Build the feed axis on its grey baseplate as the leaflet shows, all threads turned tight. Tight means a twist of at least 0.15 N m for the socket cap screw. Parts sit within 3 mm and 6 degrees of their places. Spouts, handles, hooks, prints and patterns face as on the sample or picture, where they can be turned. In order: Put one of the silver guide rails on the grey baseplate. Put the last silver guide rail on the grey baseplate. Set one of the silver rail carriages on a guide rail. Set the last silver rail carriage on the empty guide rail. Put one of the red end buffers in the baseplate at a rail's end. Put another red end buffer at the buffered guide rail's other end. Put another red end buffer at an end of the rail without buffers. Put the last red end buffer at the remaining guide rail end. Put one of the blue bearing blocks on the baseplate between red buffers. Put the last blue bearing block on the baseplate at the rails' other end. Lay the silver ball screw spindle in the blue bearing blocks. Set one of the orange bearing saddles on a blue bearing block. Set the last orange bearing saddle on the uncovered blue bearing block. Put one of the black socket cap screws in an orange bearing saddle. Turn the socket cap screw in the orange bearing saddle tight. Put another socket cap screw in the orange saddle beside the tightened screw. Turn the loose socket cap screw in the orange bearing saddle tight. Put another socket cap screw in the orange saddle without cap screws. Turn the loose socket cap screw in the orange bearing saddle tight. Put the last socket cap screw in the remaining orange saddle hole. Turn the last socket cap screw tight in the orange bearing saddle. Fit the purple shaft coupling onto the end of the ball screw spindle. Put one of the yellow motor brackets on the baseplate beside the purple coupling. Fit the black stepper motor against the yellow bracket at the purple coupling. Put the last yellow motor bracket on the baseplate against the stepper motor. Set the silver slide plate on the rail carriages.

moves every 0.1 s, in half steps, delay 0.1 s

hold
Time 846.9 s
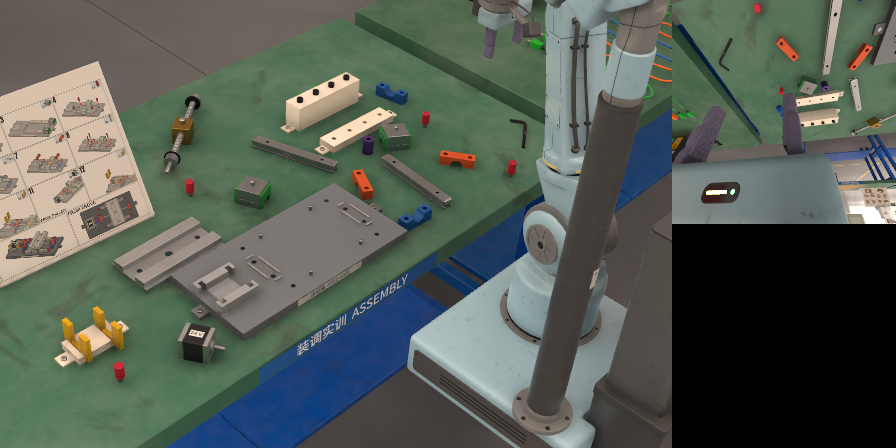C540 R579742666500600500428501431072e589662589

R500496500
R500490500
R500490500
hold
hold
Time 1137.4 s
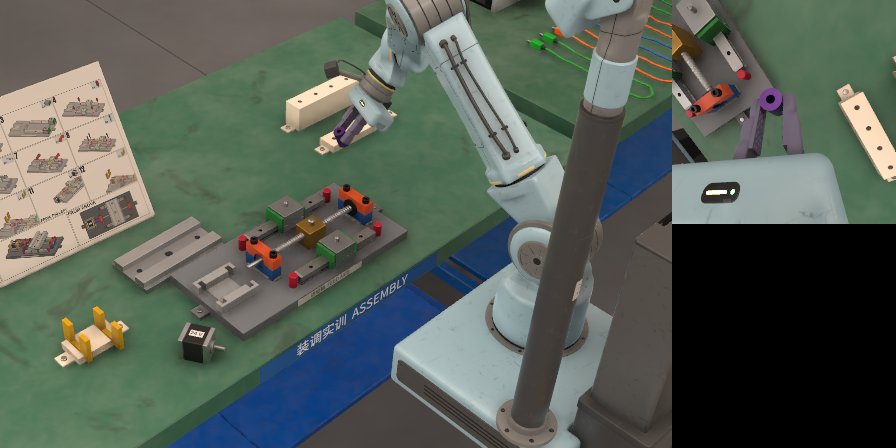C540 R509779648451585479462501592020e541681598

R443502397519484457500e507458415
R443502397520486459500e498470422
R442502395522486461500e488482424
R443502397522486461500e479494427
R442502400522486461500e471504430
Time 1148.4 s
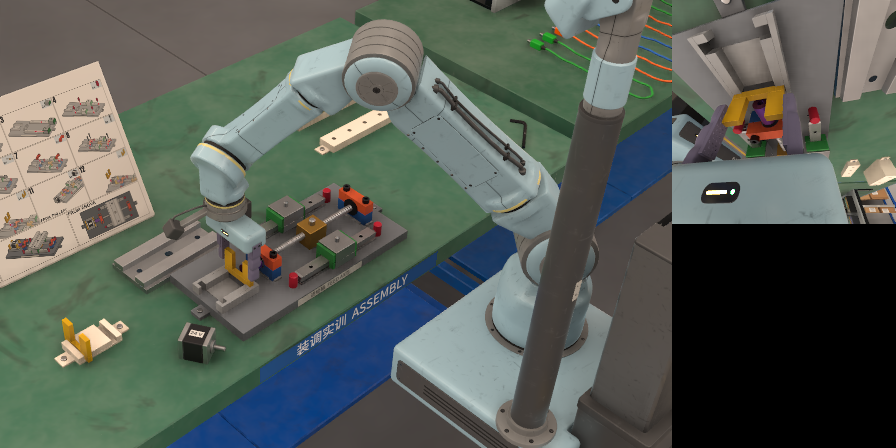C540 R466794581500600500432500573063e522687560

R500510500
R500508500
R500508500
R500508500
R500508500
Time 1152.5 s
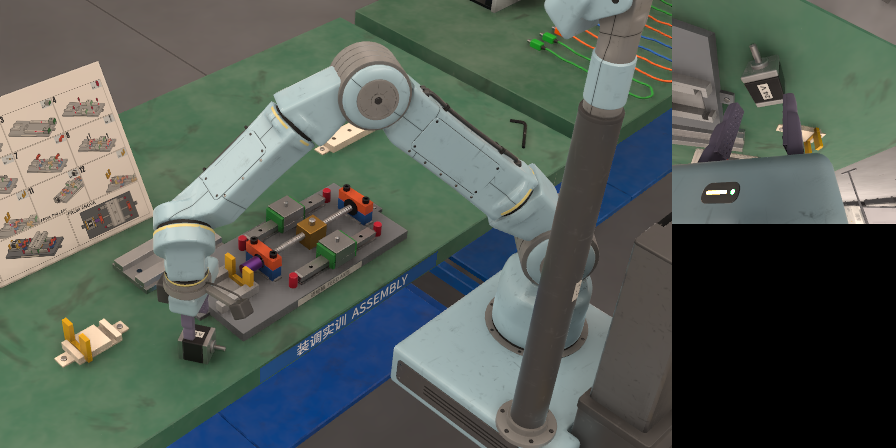C540 R456792533500600499474499403049e518691555

hold
R500498500500500500500
hold
hold
R500504500
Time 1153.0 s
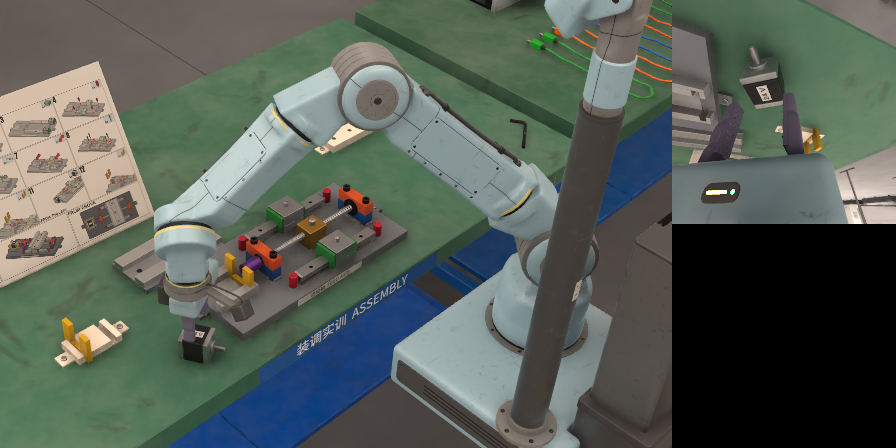C540 R456793533500600499474499403049e518691555

R500510500
R500522500
R498532501
R499536503
R501534502
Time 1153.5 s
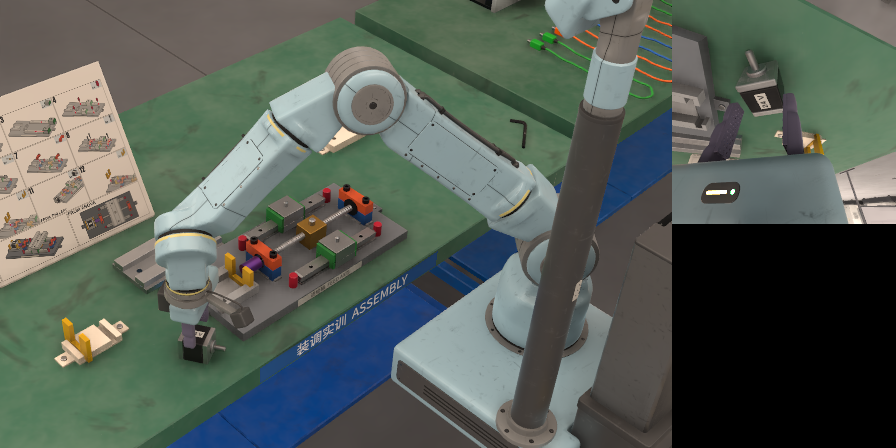C540 R455798534500600499474499403049e515694555

R501524502
R501514504
hold
hold
R500500500500500500460
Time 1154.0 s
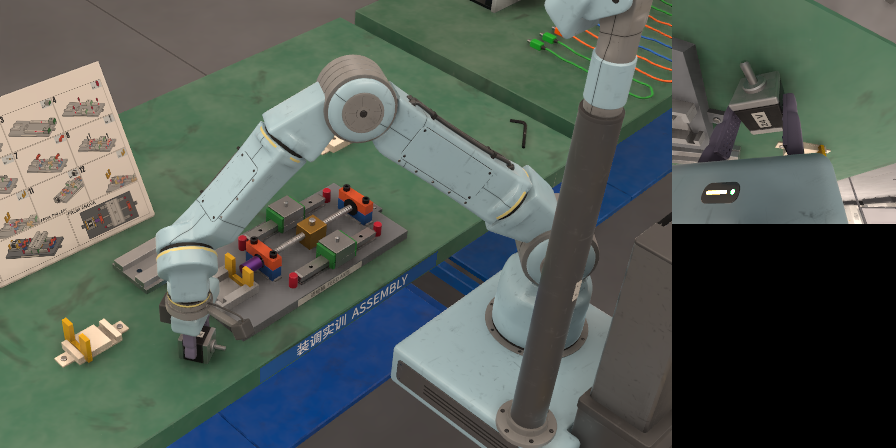C540 R456803534500600499474499403049e514696555

R500500500500500500460
R500500500500500500460
R500500500500500500490
R500500500500500500490
R500500500500500500490
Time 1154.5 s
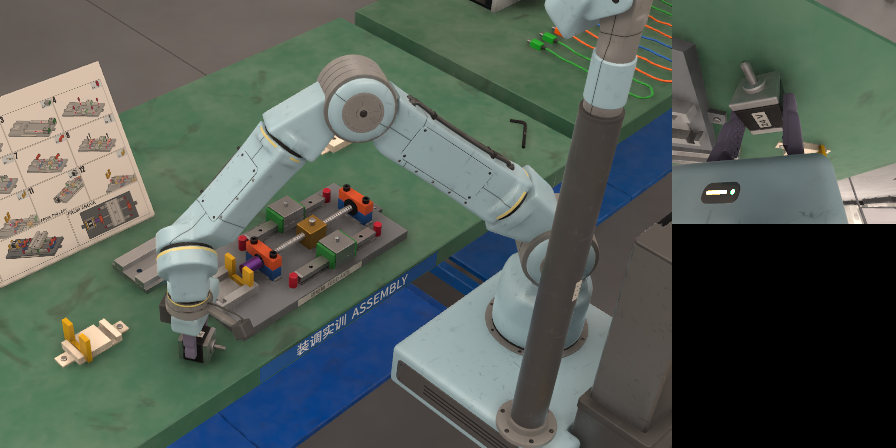C540 R456803534500600499474499403041e514696555

hold
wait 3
R501492502500498500500
R502478506500494500500
R508452523500478500500
R517432543500460500500
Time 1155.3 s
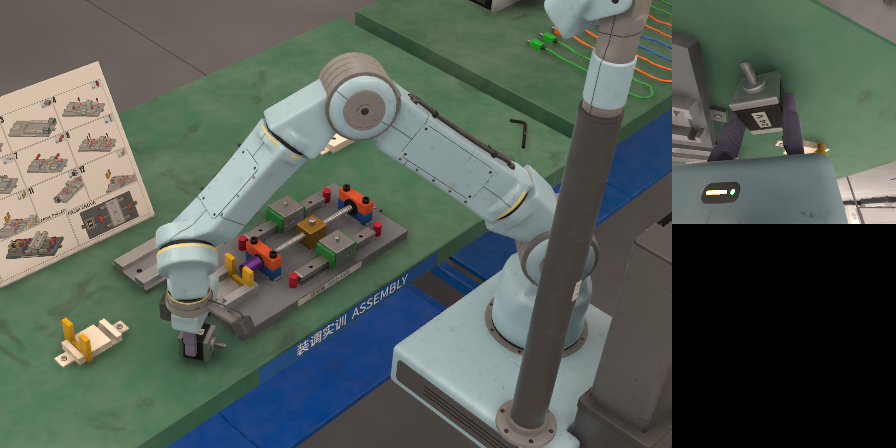C540 R456799535500600499479499402041e516693557

R524432562500442500500
R527446573502428499500
R529470577502424499500
R529490577500424500500
R525510565500434500500e515500562
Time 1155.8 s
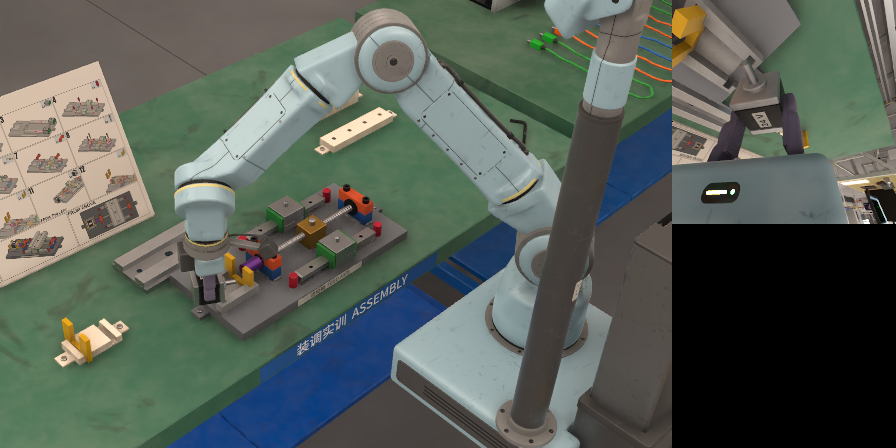C540 R462786552500600500533500406041e525685570

R520524552500448500500
R512528530500470500500
R505526513502488499500
R501514502503496501500
hold
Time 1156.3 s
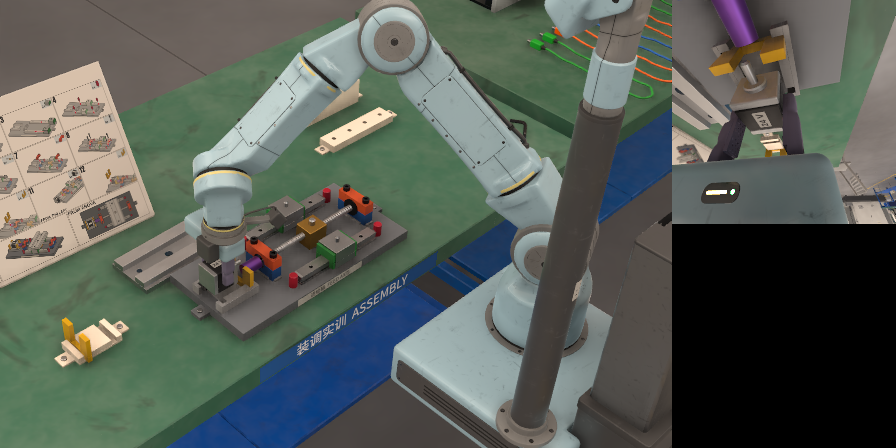C540 R466792564500600500567500426041e526687581

hold
hold
hold
R500502500
R501506502
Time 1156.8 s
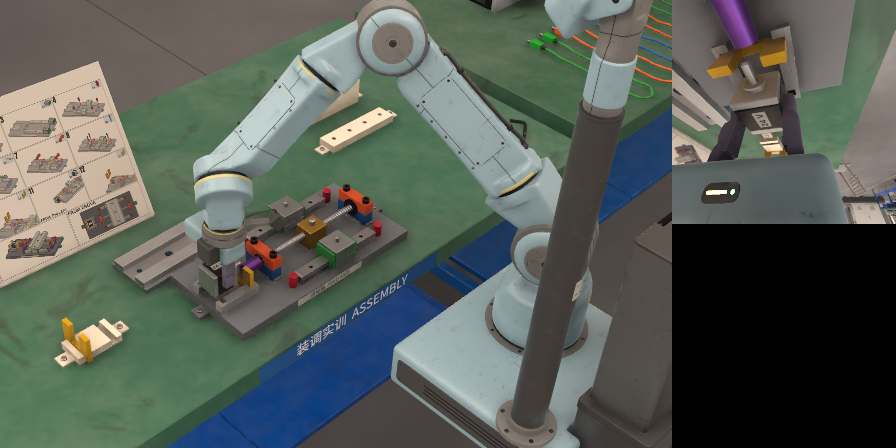C540 R466792563499600500568500426041e526687581

R501510502
R500510500
R501510497
R502510499
R502514499
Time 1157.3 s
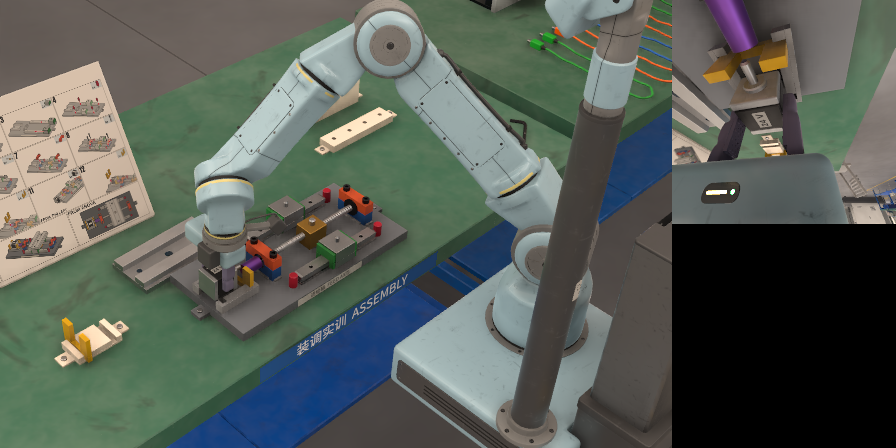C540 R466794564498600501567502426041e525687581

R500500500500500500500
hold
hold
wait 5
R498498501
hold
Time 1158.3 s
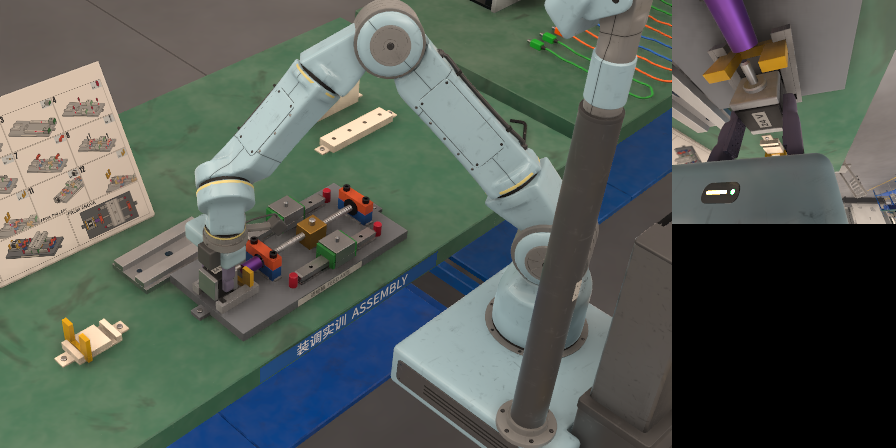C540 R466794564498600501567502426041e525687580

R500500500
hold
R500502500
R500506500
R500510500
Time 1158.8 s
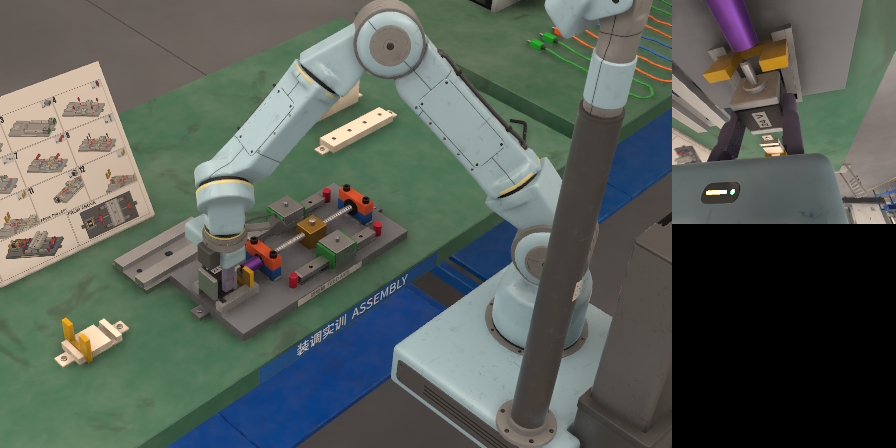C540 R466794564498600501567502426041e525687580

R500514500499500498500
R500500500500500500500
R500498500497500499500
hold
R500500500499500498500
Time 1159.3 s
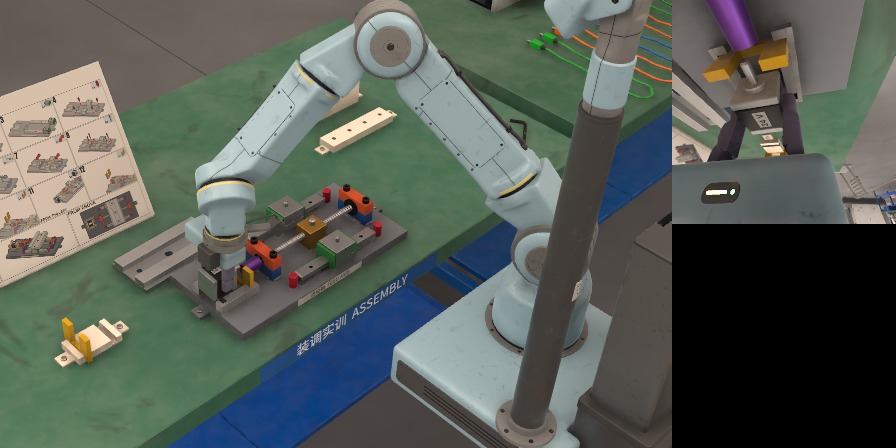C540 R466794564498600501567503426041e525687580

hold
hold
hold
hold
R500500500499500498500
R502500499
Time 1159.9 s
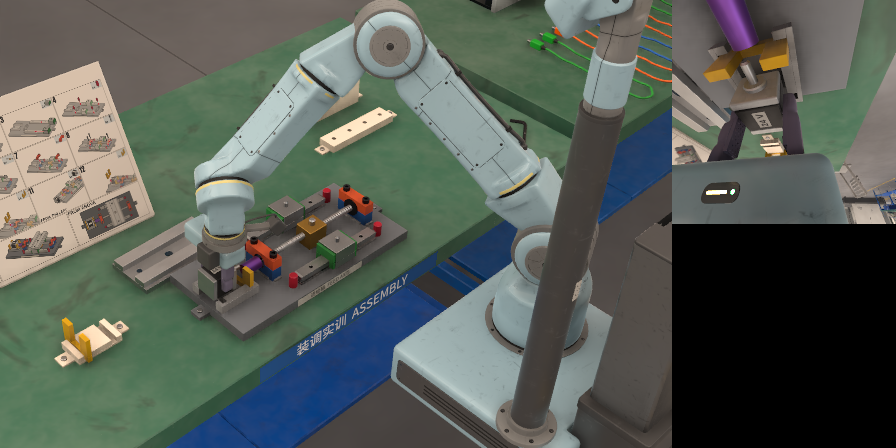C540 R466794564498600501567502426041e525687580

R501502497
hold
R500504500
R501508502
R501512502
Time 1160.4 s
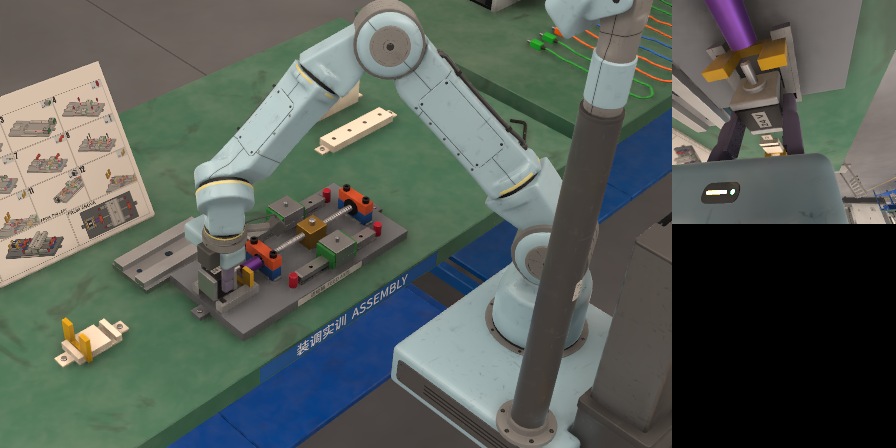C540 R466794563498600501568502426041e525687580

R500516500
R500500500499500498500
hold
hold
hold
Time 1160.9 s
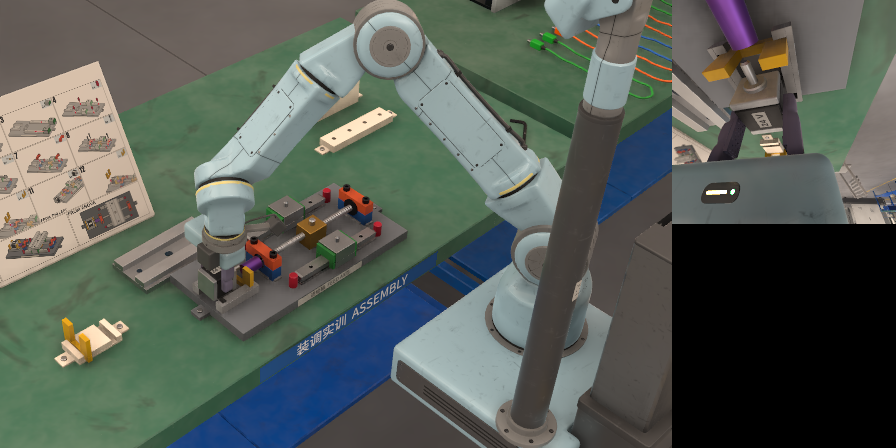C540 R466794563498600501568503426041e525687580

R500500500
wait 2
R500496500
R498492501503500501500
R498488501501500502500
R502488499497500499500
hold
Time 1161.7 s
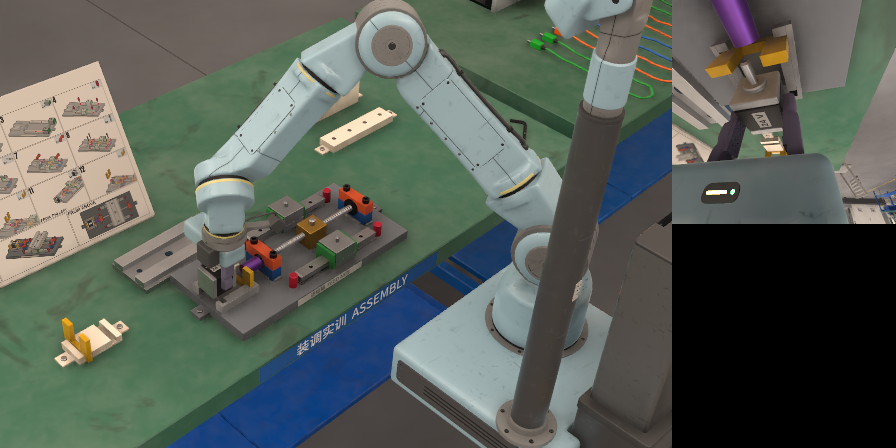C540 R466793563498600501568503426041e526686580

hold
hold
R502500499
R503504501
R503506501499500498500
R501508502
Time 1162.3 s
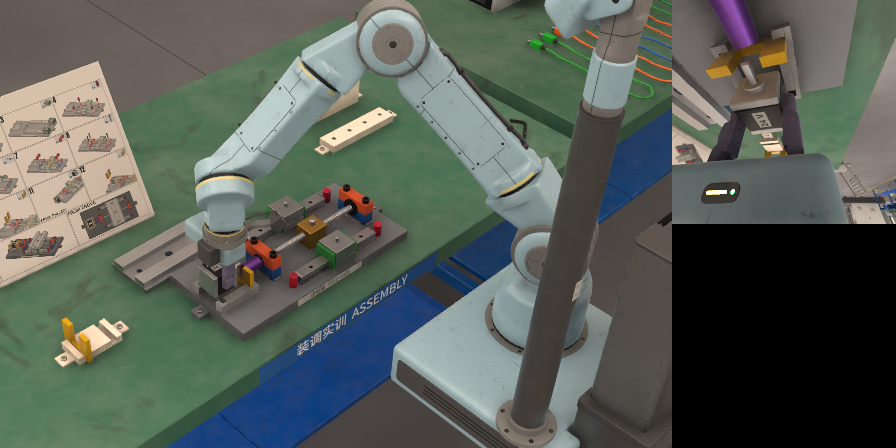C540 R467793564499600501568501426041e526687581

R500508500
R502510499
R502512499
R502516499
R500498500500500500500
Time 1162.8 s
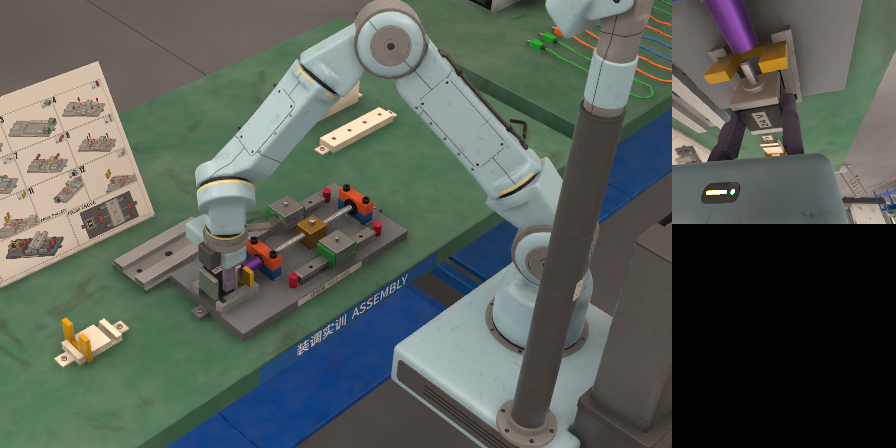C540 R467794564498600502567503426041e525687580

hold
hold
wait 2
R500498500500500500500
hold
R498498501
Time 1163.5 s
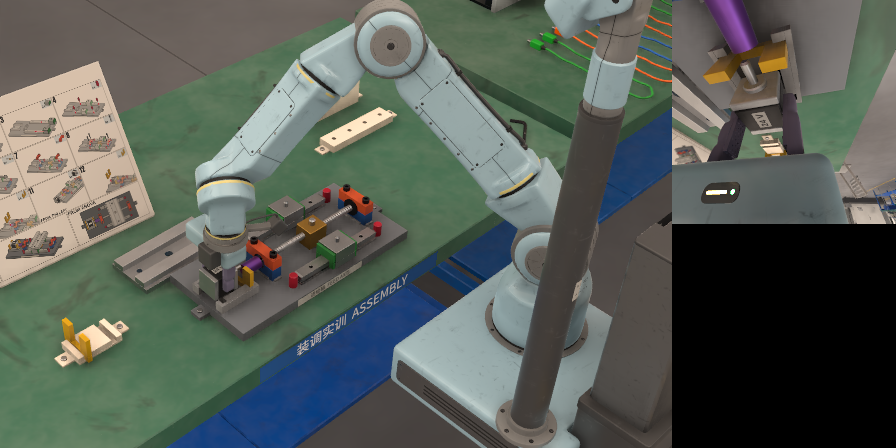C540 R467794564498600501567502426041e525687580

hold
R499500498
hold
R500502500
R500504500
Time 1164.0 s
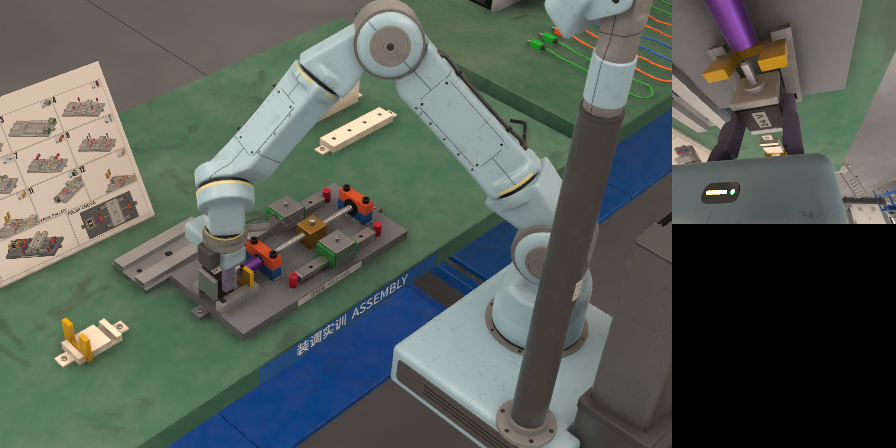C540 R466794563498600501567502426041e525687580

R500508500
R502512499
R502516499
R500498500
R500498500497500497500
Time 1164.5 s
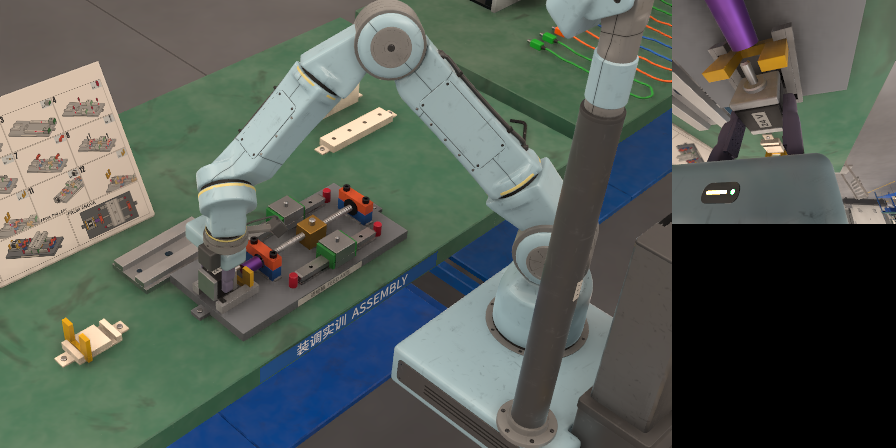C540 R466794563497600502568504426041e525687579

hold
hold
hold
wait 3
R502500499
hold
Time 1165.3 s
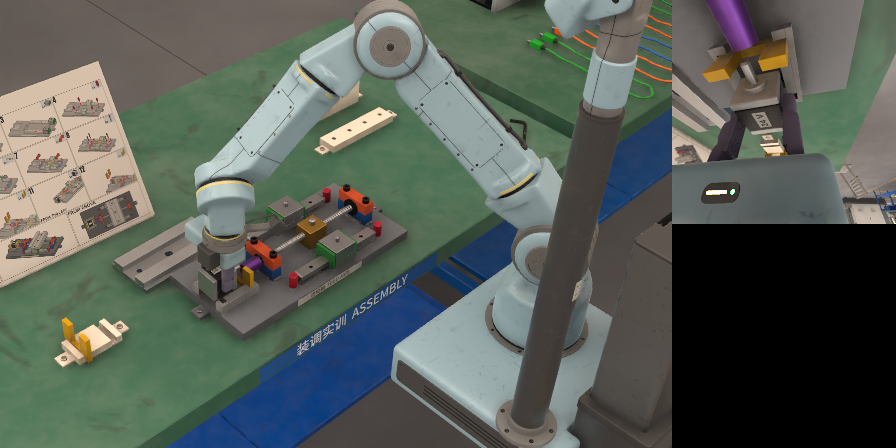C540 R466794564498600502567503426041e525687580

R502502499
R500504500
R500506500
R500510500
R500514500
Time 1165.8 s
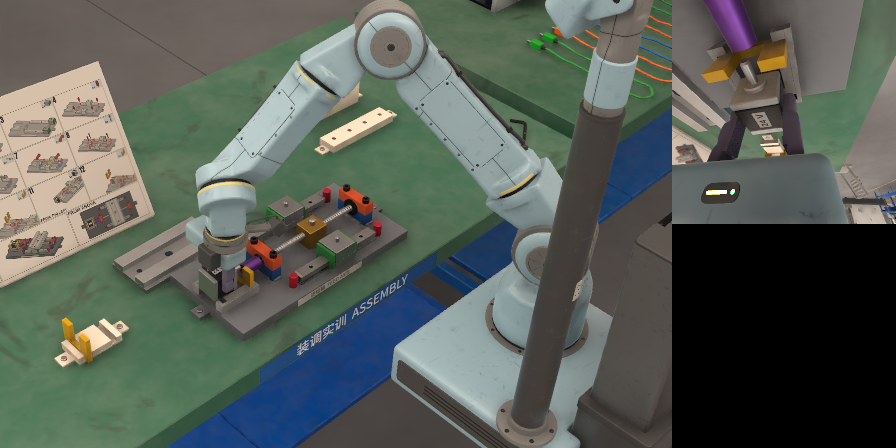C540 R466795563497600502567504426041e525687579

R500500500500500500500
R500498500497500497500
hold
hold
R500500500
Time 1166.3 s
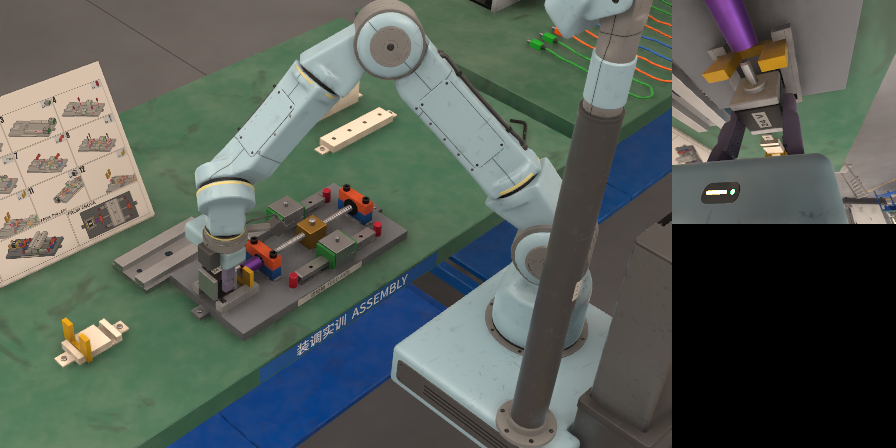C540 R466794563498600502567503426041e525687580

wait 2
R500498500501500502500
R500494500503500503500
R500490500503500501500
R502488499497500499500
R500490500497500497500
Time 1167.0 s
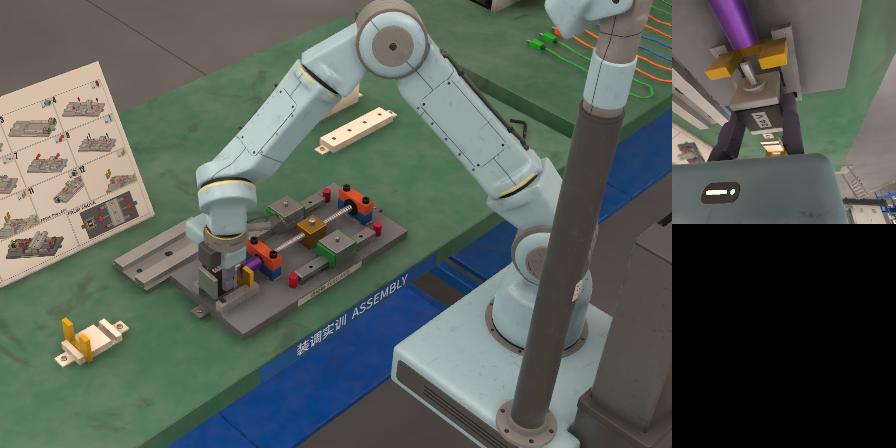C540 R466793563497600502567503426041e526686580

hold
hold
hold
hold
R502502499499498498500
R504506499497498497500
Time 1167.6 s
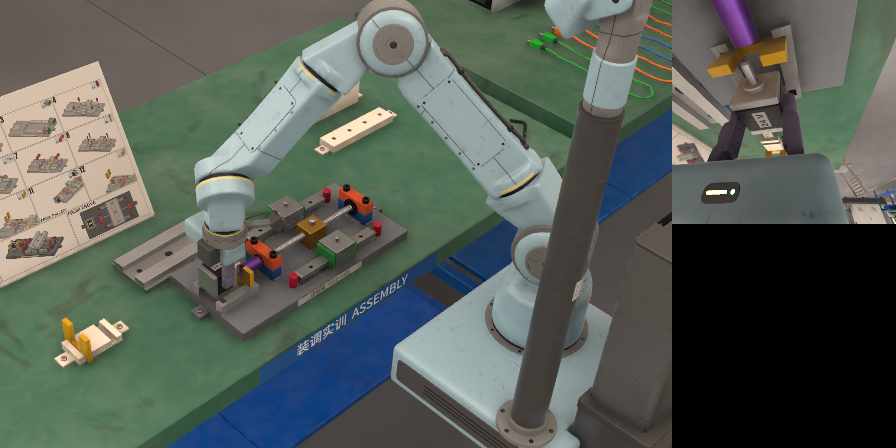C540 R466792563498600501567502426041e526686580

R503510501
R501510502
R500510500
R499510498
R500510500
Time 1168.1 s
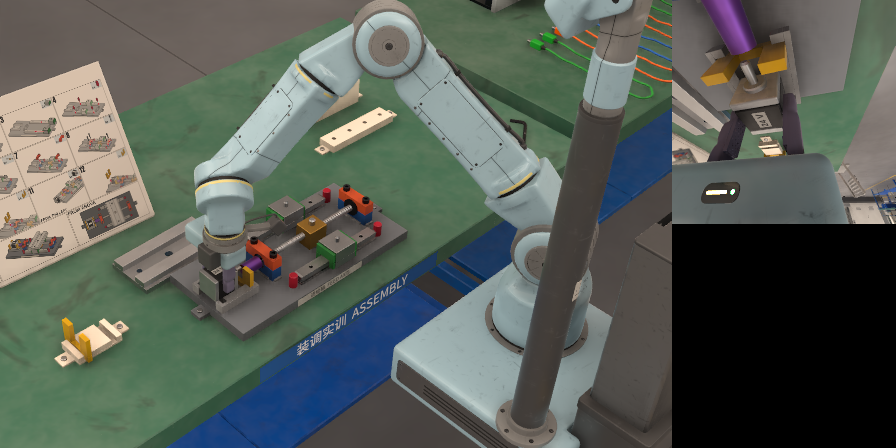C540 R467795563500600500568500427041e524688581

R500508500
R503506501
R503504503
R506502504
R506502506
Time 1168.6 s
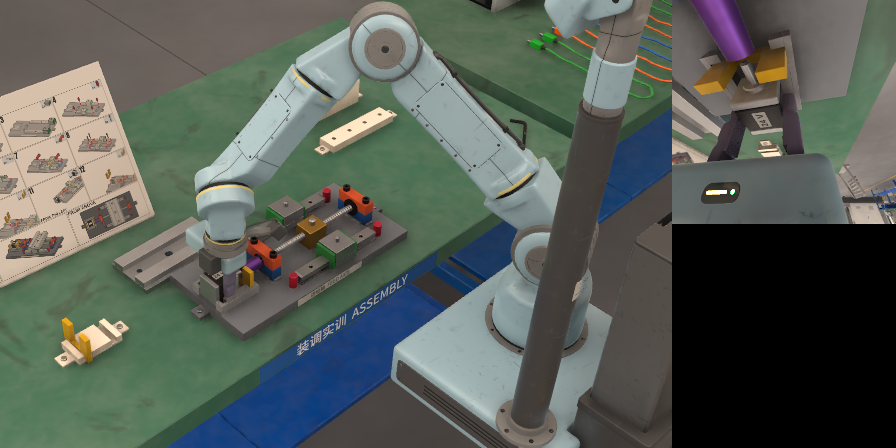C540 R467797564499600500568500427041e524689581

R508502506
R508502506
R508502506
R509502507
R509502507
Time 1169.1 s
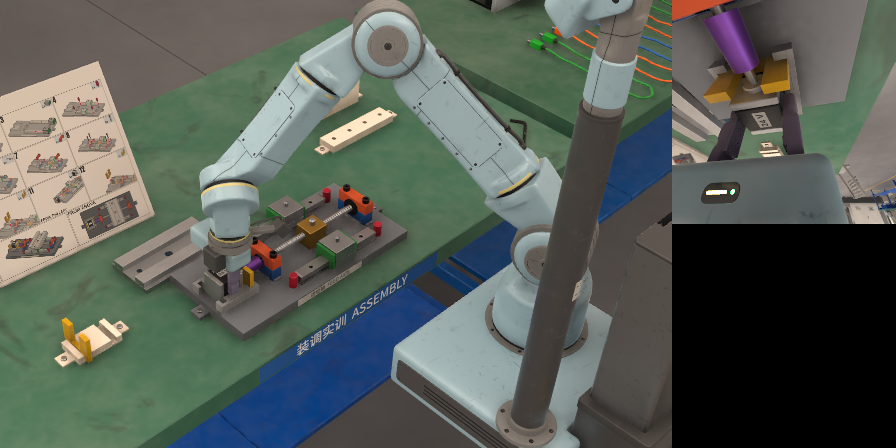C540 R469797566499600500568501427041e525688582

R506500506
R506500506
R509500507
R510500509
R500498500500500500500
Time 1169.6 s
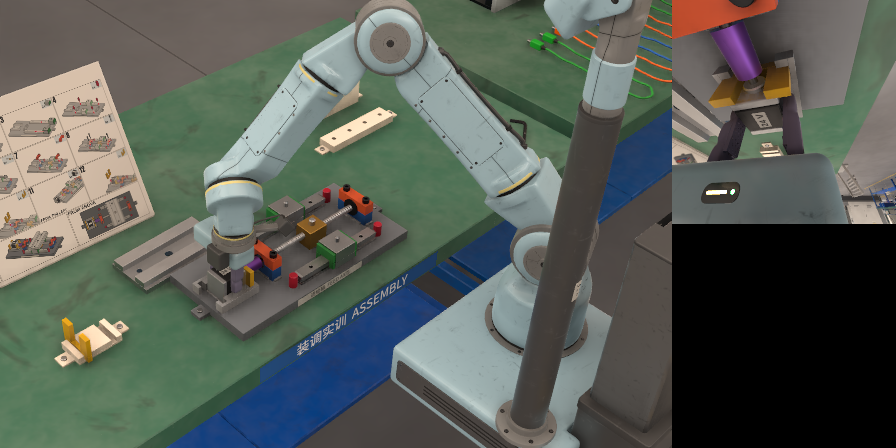C540 R470797566498600499569501427041e526687583

R500500500501500497500
hold
hold
hold
hold
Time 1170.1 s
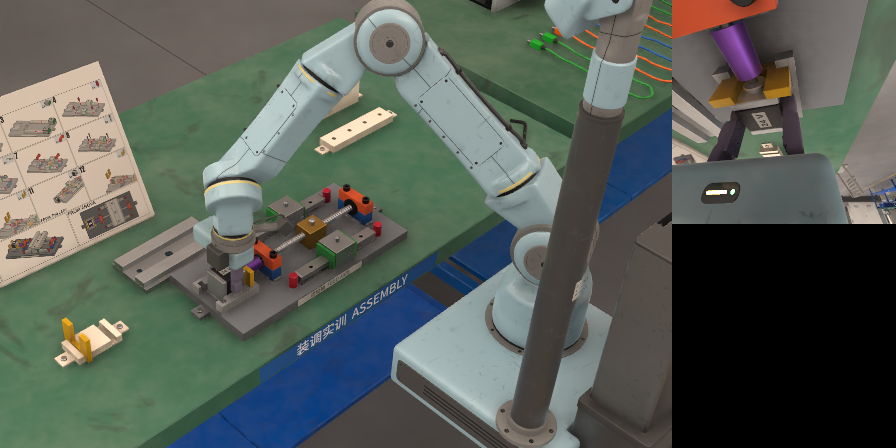C540 R470797566499600499569500427041e526687583

R503502501500502500510
R503502501500502500508
hold
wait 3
R502500499
R504498499
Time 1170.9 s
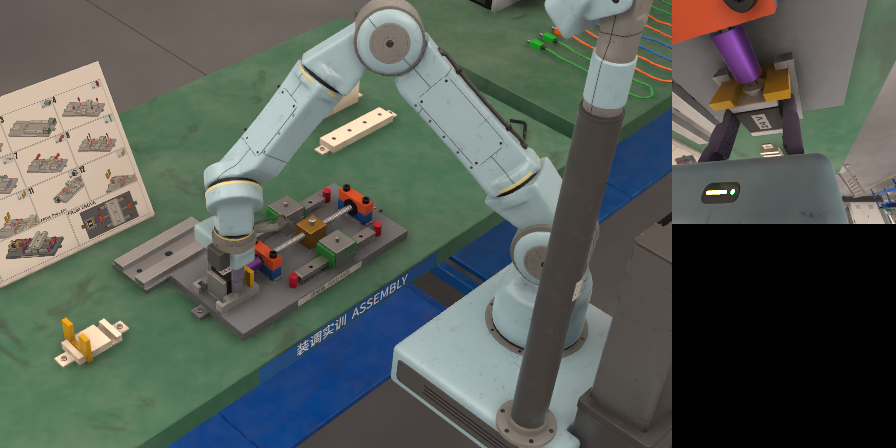C540 R470798566499600499568500427049e526687583

R504484499
R500466500
R495446498
R486438490500500500522
R462450475
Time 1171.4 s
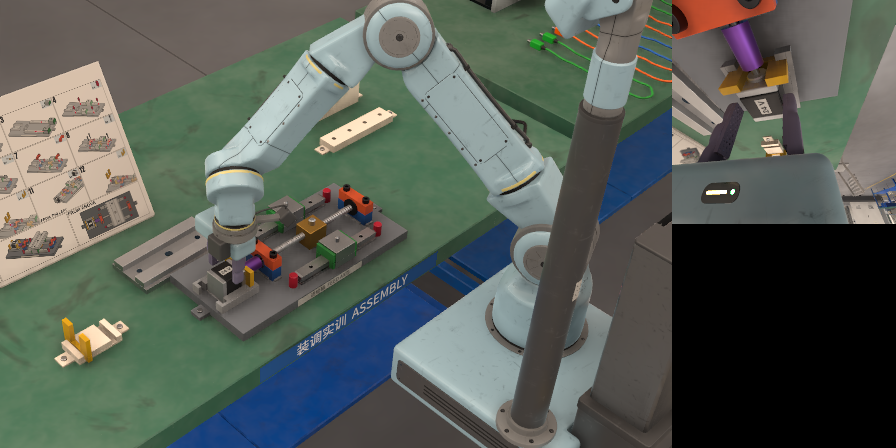C540 R470789566499600499568500426049e531683582

R437470458
R413488444
R401496435
R399502434
R397502436500498500500
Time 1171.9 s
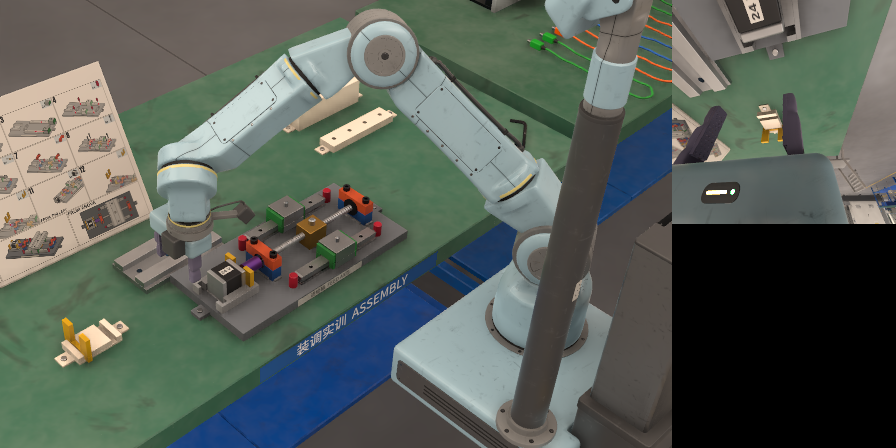C540 R449783552500600500568500427071e516694572

R408502441
R416504447
R424510452
R432522458
R441530463
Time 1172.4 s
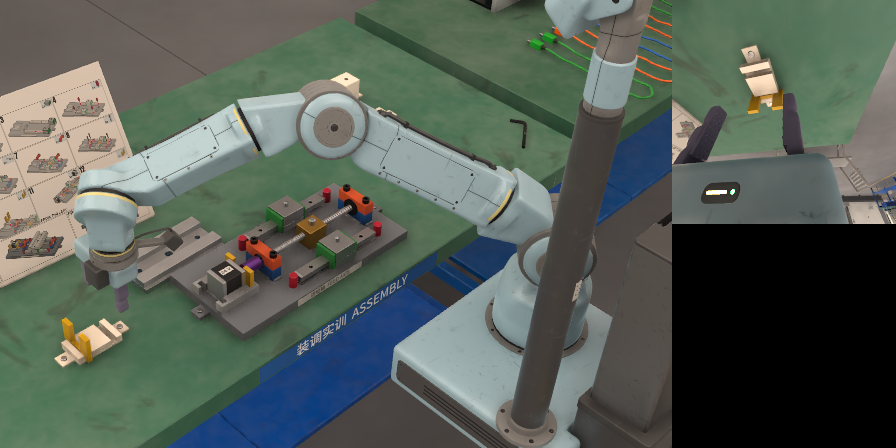C540 R425785537500600500569500427071e501717557

R457532473
R476524485
R490512495
hold
hold
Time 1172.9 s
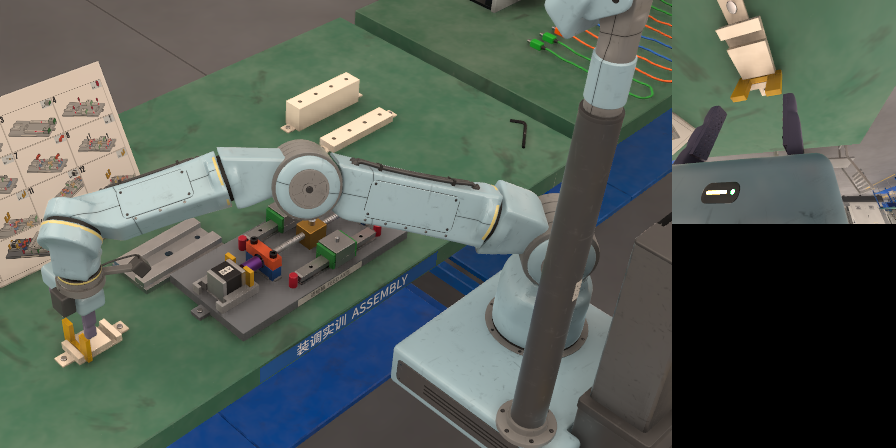C540 R418791532500600500568500427071e497729551

hold
R500504500
R500508500
R500520500
R498530501
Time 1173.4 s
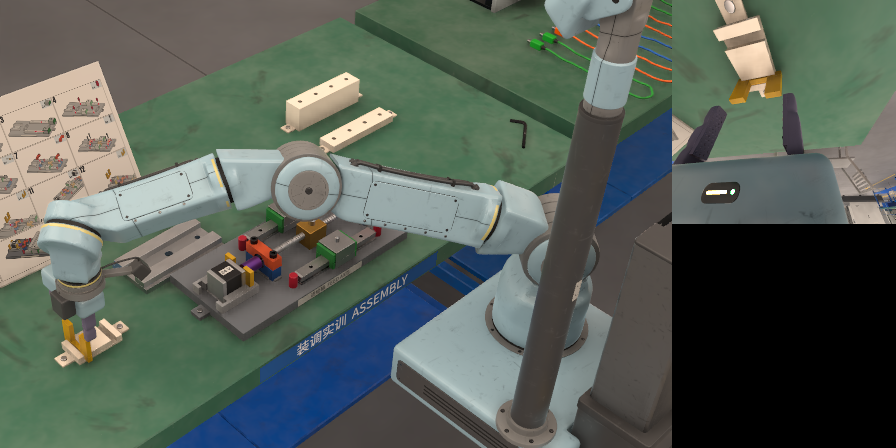C540 R418793532500600500568500427071e496729551

R496534501
R497532503
R499522503
R499512503
hold
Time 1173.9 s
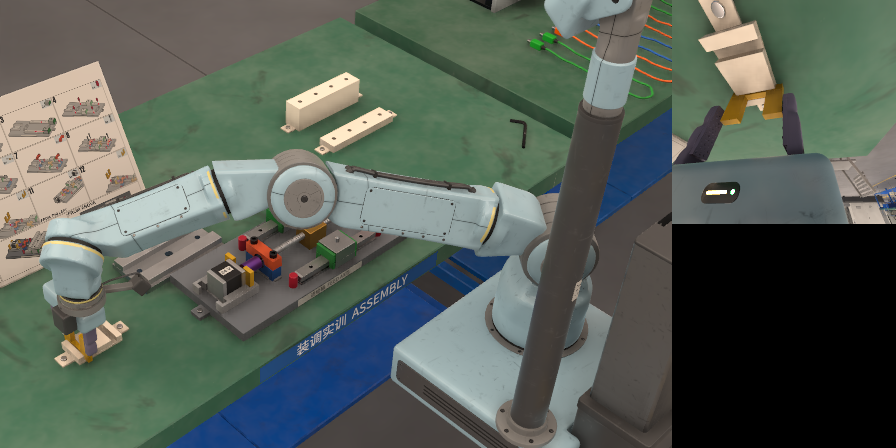C540 R417800532500600500568500427071e495733552

R498502501
R498500501500500500460
R500500500500500500460
R500500500500500500460
R500500500500500500460
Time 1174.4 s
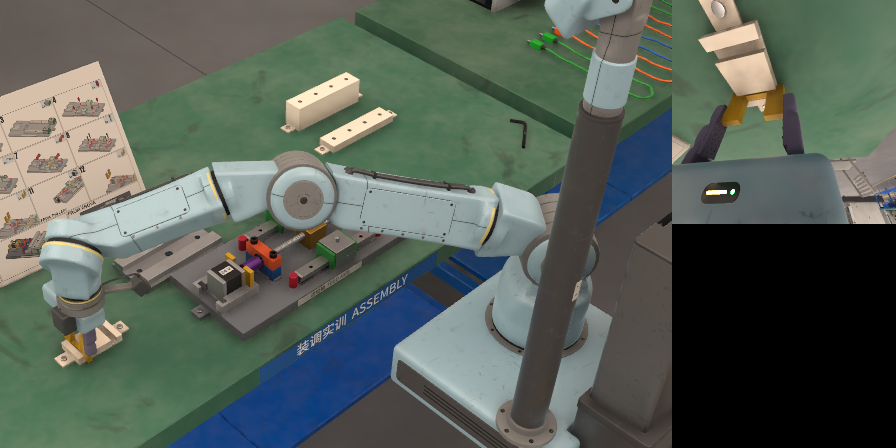C540 R417801532500600500568500427063e495734552

R500500500500500500490
R500500500500500500490
R500500500500500500490
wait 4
R500492500
R503480501
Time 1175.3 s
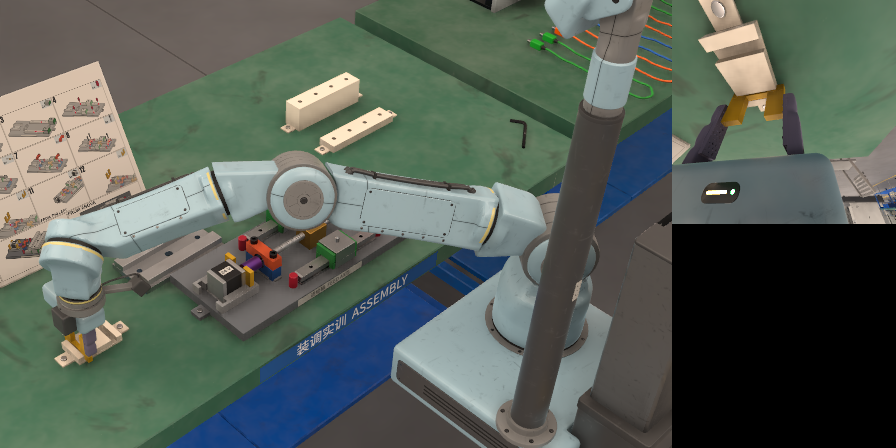C540 R417800532500600500568500427063e495733552

R516458509
R531444517
R548452528
R560472532
R567482536e544418554
